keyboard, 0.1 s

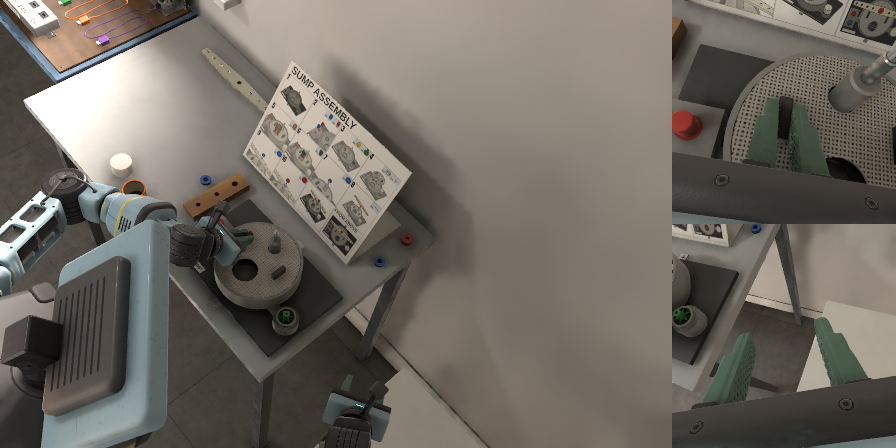R 199 1234 406, 25 64 72, 95 -1 -32, 52. L -54 1338 786, 55 65 52, 68 0 -73, 11. Base. Camera 2271, 10 84 53, 99 -12 0

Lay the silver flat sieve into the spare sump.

L> f2 x11
